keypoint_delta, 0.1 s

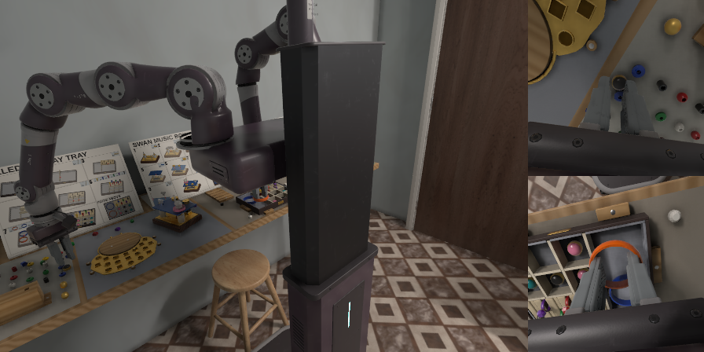R -47 441 938, 1 100 1, -79 1 -61, 28. L -615 459 640, 1 100 0, -51 1 -86, 18. Base. Camera 497, -3 36 93, 100 7 0

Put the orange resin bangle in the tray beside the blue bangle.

R496510499501500503494499497 L500500500 B500500500
